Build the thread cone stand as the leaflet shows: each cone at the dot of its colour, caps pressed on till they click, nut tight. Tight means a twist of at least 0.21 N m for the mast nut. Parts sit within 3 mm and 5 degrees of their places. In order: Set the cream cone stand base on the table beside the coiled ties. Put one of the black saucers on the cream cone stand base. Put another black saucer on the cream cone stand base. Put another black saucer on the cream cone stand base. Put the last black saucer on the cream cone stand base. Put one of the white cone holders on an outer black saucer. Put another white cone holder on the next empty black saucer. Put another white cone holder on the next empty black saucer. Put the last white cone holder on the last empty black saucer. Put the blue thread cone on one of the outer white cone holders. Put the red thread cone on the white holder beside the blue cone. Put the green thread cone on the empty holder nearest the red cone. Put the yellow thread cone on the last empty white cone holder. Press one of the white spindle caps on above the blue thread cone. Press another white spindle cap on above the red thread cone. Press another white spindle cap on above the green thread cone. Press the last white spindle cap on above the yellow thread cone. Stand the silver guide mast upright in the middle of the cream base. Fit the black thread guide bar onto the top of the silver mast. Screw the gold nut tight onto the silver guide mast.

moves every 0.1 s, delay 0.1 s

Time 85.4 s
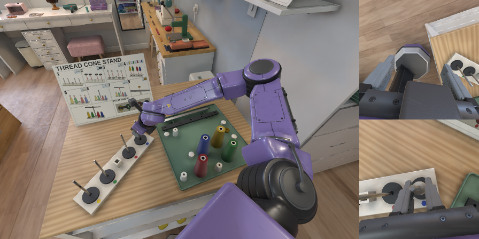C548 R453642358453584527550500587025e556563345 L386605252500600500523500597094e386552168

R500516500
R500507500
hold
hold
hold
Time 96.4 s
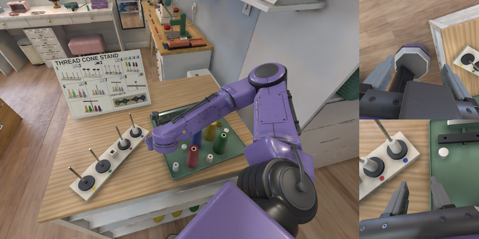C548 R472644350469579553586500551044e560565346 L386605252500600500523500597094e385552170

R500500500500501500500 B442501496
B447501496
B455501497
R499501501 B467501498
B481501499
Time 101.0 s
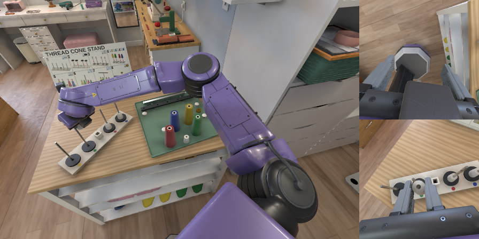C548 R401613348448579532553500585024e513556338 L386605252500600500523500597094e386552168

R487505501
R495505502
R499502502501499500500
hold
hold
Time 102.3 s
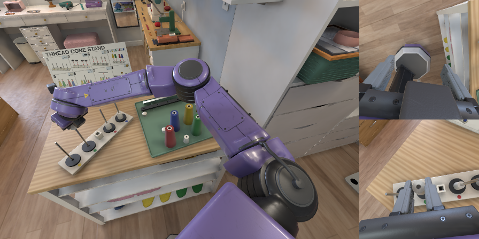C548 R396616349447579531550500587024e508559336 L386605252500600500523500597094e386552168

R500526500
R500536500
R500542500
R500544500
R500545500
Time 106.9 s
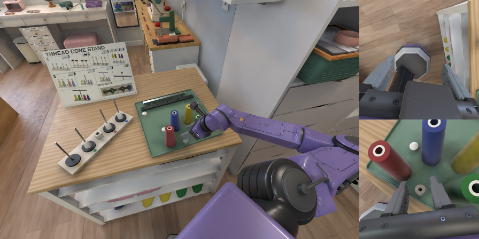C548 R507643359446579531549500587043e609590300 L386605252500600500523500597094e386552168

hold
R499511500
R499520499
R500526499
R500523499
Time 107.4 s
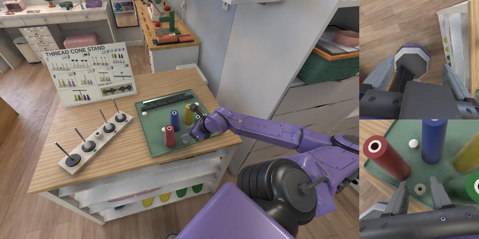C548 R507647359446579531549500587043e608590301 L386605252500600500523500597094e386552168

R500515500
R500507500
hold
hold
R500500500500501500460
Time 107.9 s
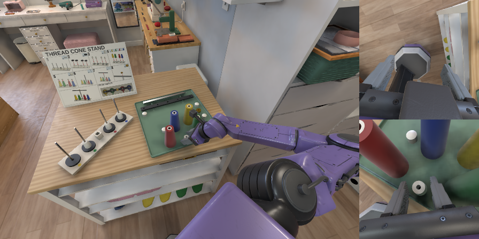C548 R507653359446579531549500587043e608590302 L386605252500600500523500597094e386552168

R500500500500501500460
R500499500500500500460
R500500500500500500490
R500497500500500500490
R500486500500500500490
R500470500
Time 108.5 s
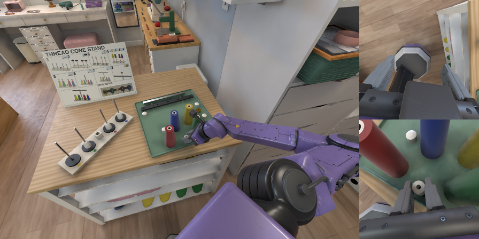C548 R507653359446579531550500587025e608590302 L386605252500600500523500597094e386552168

R500454499
R499443499
R494437498
R487438497
R471448494
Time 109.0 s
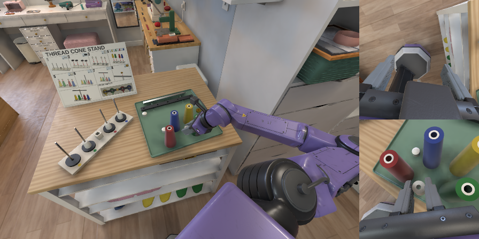C548 R506633359446579531550500587025e609590300 L386605252500600500523500597094e386552168

R456462491
R443477488
R437489486
R435495485
R435497485
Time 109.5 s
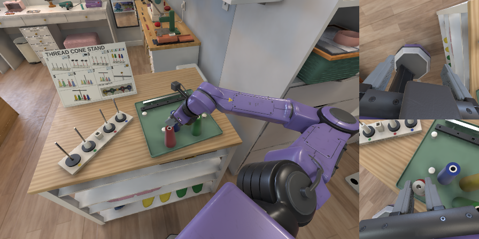C548 R487618355447579531550500587024e599580320 L386605252499600500523500597094e386552168

R435498485
R435498485
R435498485e430470531
R434498484e427475523
R434498484e427480516
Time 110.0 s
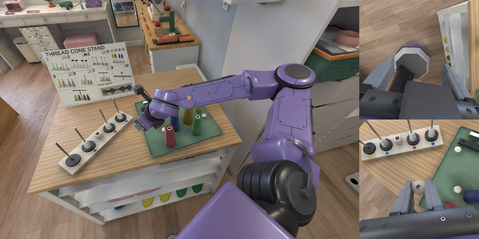C548 R459617348447579531550499587024e571562340 L386605252499600500523500597094e386552168

R434498485e428486510
R435498485e430490504
R435498485
R435498485
R434497485
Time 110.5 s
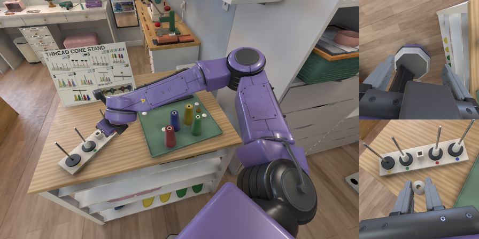C548 R430616341447579531550500587024e539555344 L386605252499600500523500597094e386552168

R435498485
R435498486
R435498486
R437498487
R449498489
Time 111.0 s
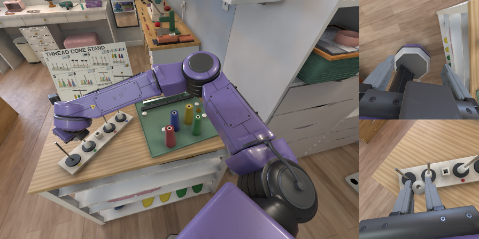C548 R402615335447579531550500587024e511555337 L386605252499600500523500597094e386552168

R463499492
R478498496
R490499499
hold
hold
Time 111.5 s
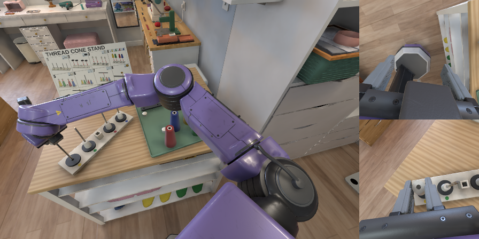C548 R386614331447579531550500587024e497558329 L386605252500600500523500597094e386552168

R500500501
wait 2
R500503500
R500507501
R500510501
R500512500
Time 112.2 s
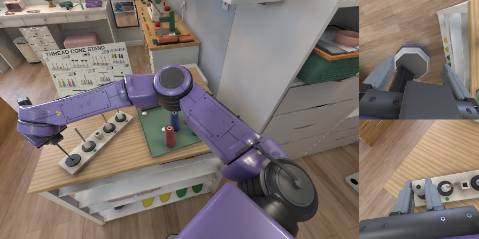C548 R386615331447579531550500587024e497559329 L386605252500600500523500597094e386552168

R500520500
R500530500
R500539500
R500544500
R500546500
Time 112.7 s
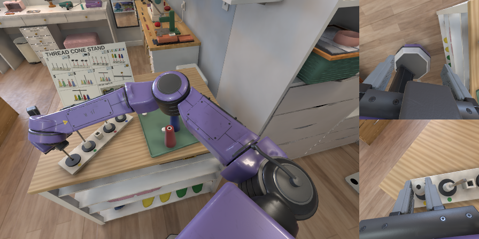C548 R385626331447579531550500587024e495564329 L386605252500600500523500597094e386552168

R500545500
R500542500
R500536500
R500526500
R500517500
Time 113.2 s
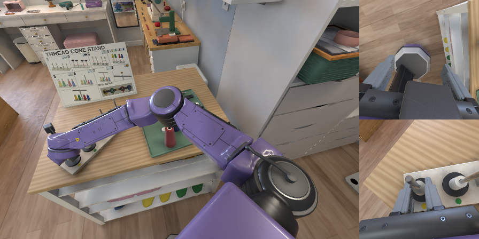C548 R385645331447579531550500587025e493574328 L386605252500600500523500597094e386552168

R500508500
hold
hold
R500501500499500500510
R500501500499500500509
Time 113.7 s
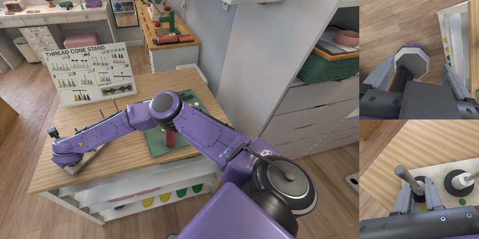C548 R385649331446578531550500587024e493576327 L386605252500600500523500597094e386552168

hold
hold
R502498500
R508489496
R516477493
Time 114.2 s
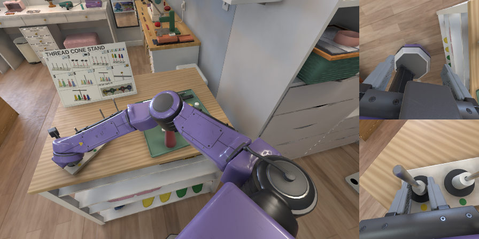C548 R386649331446579530550501587033e493577327 L386605252500600500523500597094e386552168

R529467493
R541464498500500499504
R551470509
R556480520500500499503
R558487527
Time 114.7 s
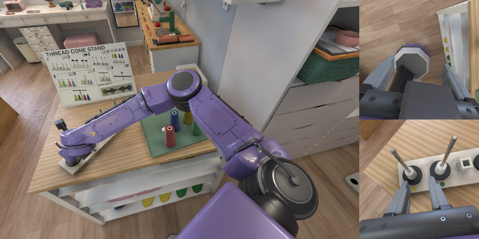C548 R401636331446579531550500587041e504566336 L386605252500600500523500597094e386552168

R559491530
R559491530
R559491530500500500505
R559491530
R559492530500500500503
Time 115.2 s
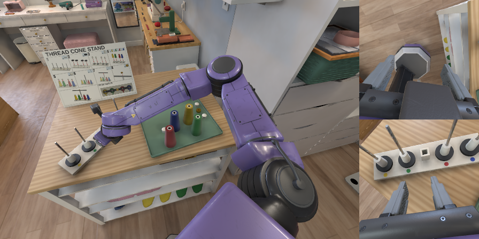C548 R427631344446578531550500587045e531561345 L386605252500600500523500597094e386552168

R560492531
R559491531500500499503
R559491531
R559491530
R559491530
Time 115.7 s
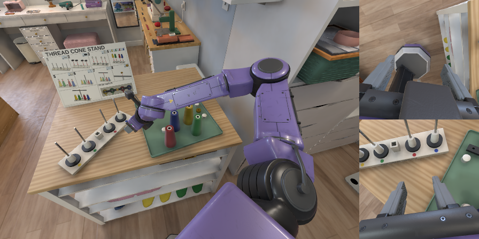C548 R453627358446579531549500587051e560561344 L386605252500600500523500597094e386552168

R559492530499500500505
R559492530
R559492531500500500503
R559492531
R556493529
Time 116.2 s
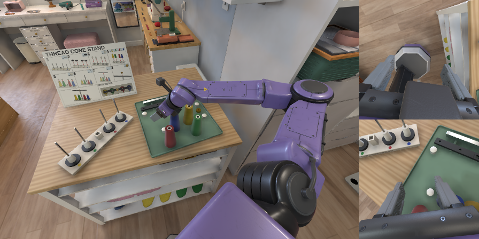C548 R478623371446578530549500587059e586571332 L386605252500600500523500597094e386552168

R543500522
R527507514
R513510507
R506507503
R502503501
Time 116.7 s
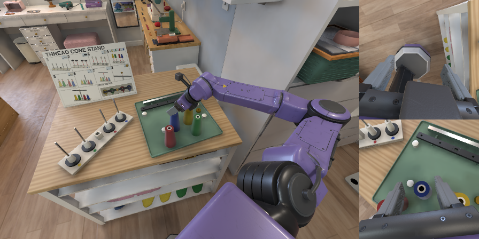C548 R493624379446578530549500587059e596579323 L386605252500600500523500597094e386552168

R501501501
hold
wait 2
R499507500
R499515499
R499522499
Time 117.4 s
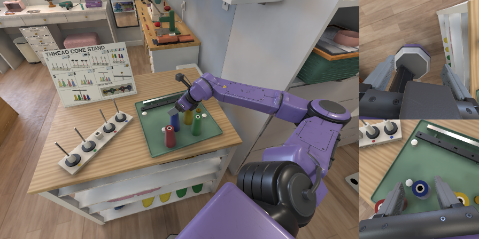C548 R493625379446579531549500587059e597579323 L386605252500600500523500597094e386552168

R499524500
R500522500
R500518500
R501511500
hold
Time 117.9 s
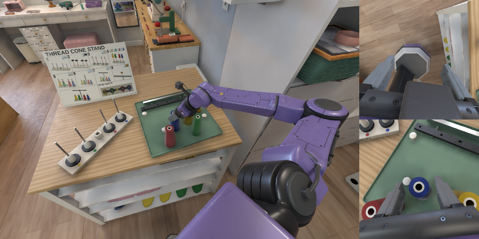C548 R493635379446579531549500587059e596579324 L386605252500600500523500597094e386552168

hold
R500500500
R500500500500500500460
R499500500500500500460
R500500500500500500460
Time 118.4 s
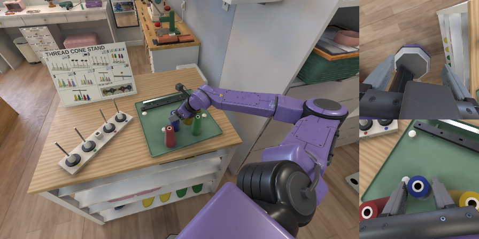C548 R493636379446579531549500587041e596579324 L386605252500600500523500597094e386552168

R500500500500500500490
R500492500500500500490
R500478500500500500490
R496462501
R489449502
R476447504
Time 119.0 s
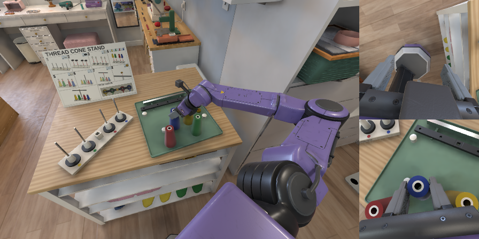C548 R492630379446579531550500587041e596579323 L386605252500600500523500597094e386552168

R461453507
R449463510
R441472511e451462533
R438476512500500500500e446467530
R437479511e441471526
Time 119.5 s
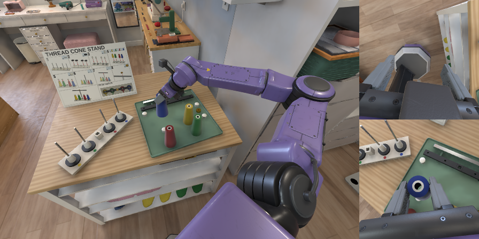C548 R476611382447579530550500587041e583566334 L386605252499600500523500597094e386552168

R437480511
R437480512
R437480512
R437480512
R438480512
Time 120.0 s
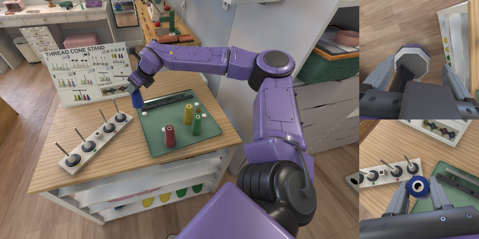C548 R448602388447579530549500587041e556555343 L386605252499600500523500597094e386552168

R438480512
R447486510
R462498507
R479506505
R492506504
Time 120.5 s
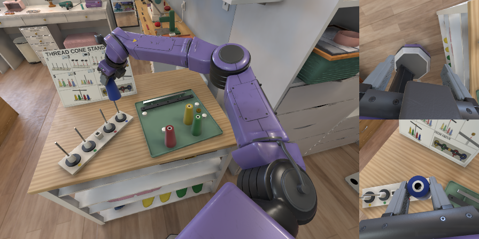C548 R423596392447579530549500587041e530552343 L386605252500600500523500597094e387552168

R498504503
hold
hold
hold
hold
